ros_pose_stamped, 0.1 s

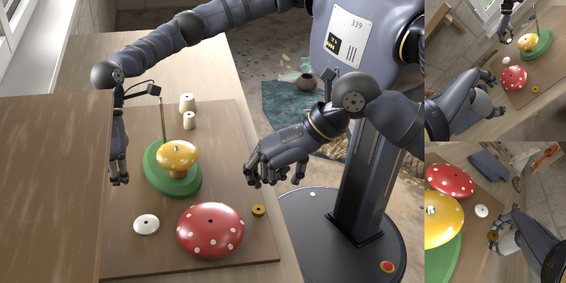R 680 -73 87, 0 0 -100, 44 90 0, 22, tips 15 29 124, 24 66 125, 6 65 125, -10 42 57, -22 41 51. L 471 220 214, 0 0 -100, -86 50 0, 54, tips 15 -12 124, 23 -81 125, 6 -81 126, -10 -40 66, -21 -39 59. Base. Camera 859 674 793, -38 -67 -64, -87 50 -1
right_pose: {position: {x: 0.6799, y: -0.0732, z: 0.0872}, orientation: {x: 0.225, y: 0.974, z: -0.001, w: 0.002}}
right_gripper: {position: 0.0219}
right_thumb: {thumb_x: 0.0147, thumb_y: 0.0289, thumb_z: 0.1236}
right_index: {index_x: 0.0240, index_y: 0.0662, index_z: 0.1248}
right_middle: {middle_x: 0.0057, middle_y: 0.0655, middle_z: 0.1246}
right_ring: {ring_x: -0.0100, ring_y: 0.0416, ring_z: 0.0567}
right_little: {little_x: -0.0217, little_y: 0.0413, little_z: 0.0514}
left_pose: {position: {x: 0.4706, y: 0.2201, z: 0.2145}, orientation: {x: 0.498, y: -0.867, z: 0.001, w: 0.002}}
left_gripper: {position: 0.0542}
left_thumb: {thumb_x: 0.0151, thumb_y: -0.0122, thumb_z: 0.1240}
left_index: {index_x: 0.0234, index_y: -0.0812, index_z: 0.1253}
left_middle: {middle_x: 0.0062, middle_y: -0.0814, middle_z: 0.1255}
left_ring: {ring_x: -0.0098, ring_y: -0.0403, ring_z: 0.0659}
left_little: {little_x: -0.0211, little_y: -0.0394, little_z: 0.0592}
base: {forward: 0.0000, left: 0.0000, turn_left: 0.000}

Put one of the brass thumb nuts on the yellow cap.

right_pose: {position: {x: 0.6524, y: -0.0681, z: 0.1235}, orientation: {x: 0.150, y: 0.989, z: -0.001, w: 0.002}}
right_gripper: {position: 0.0067}
right_thumb: {thumb_x: 0.0167, thumb_y: 0.0466, thumb_z: 0.1187}
right_index: {index_x: 0.0219, index_y: 0.0566, index_z: 0.1227}
right_middle: {middle_x: 0.0057, middle_y: 0.0571, middle_z: 0.1217}
right_ring: {ring_x: -0.0100, ring_y: 0.0421, ring_z: 0.0562}
right_little: {little_x: -0.0214, little_y: 0.0417, little_z: 0.0510}
left_pose: {position: {x: 0.4704, y: 0.2199, z: 0.2146}, orientation: {x: 0.498, y: -0.867, z: 0.001, w: 0.002}}
left_gripper: {position: 0.0547}
left_thumb: {thumb_x: 0.0148, thumb_y: -0.0119, thumb_z: 0.1240}
left_index: {index_x: 0.0234, index_y: -0.0817, index_z: 0.1253}
left_middle: {middle_x: 0.0056, middle_y: -0.0821, middle_z: 0.1255}
left_ring: {ring_x: -0.0099, ring_y: -0.0405, ring_z: 0.0652}
left_little: {little_x: -0.0215, little_y: -0.0394, little_z: 0.0586}
